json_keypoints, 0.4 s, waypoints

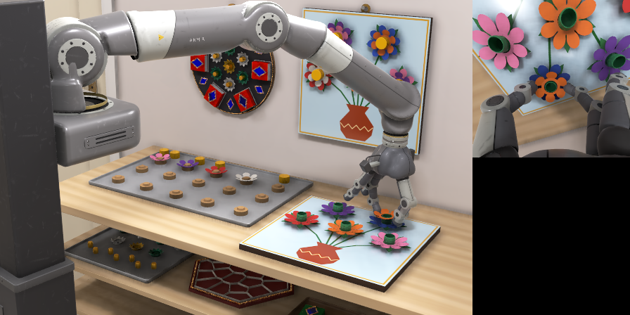R 720 -320 853, 1 4 -100, 26 97 4, 50, tips 0 -39 176, 30 113 167, 0 35 178, -30 114 165. Base. Camera -680 -1134 1527, 69 65 -32, 69 -72 1
{"arm": {"points": [718.5, -323.9, 973.2, 710.8, -353.4, 851.9, 729.0, -285.9, 854.6], "thumb": [0.0, -38.6, 175.6], "index": [30.3, 112.9, 166.8], "middle": [0.0, 34.5, 178.3], "ring": [-30.3, 114.3, 164.9]}, "base": [0.0, 0.0, 0.000]}

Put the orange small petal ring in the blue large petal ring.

{"arm": {"points": [718.6, -323.9, 973.1, 710.5, -355.1, 851.8, 729.5, -284.3, 854.6], "thumb": [0.0, -40.8, 175.7], "index": [30.3, 114.0, 166.7], "middle": [0.0, 36.6, 178.3], "ring": [-30.3, 114.9, 164.7]}}
